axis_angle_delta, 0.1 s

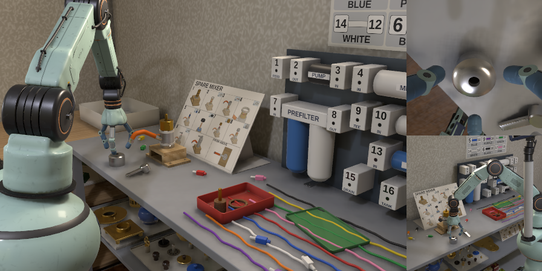R 373 401 68, 0 0 -100, 34 -94 0, 72, tips 0 -44 146, 38 22 146, -38 22 146. Base. Camera -345 -907 547, 63 72 -29, 75 -66 -1

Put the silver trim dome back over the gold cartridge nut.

position: 0.1 0.0 -0.4; rotation: 0.85 -0.29 -0.44 0.1; gripper: 7.2; thumb: 0.0 0.0 0.0; index: 0.0 0.0 0.0; middle: 0.0 0.0 0.0
base: 0.0 0.0 0.0
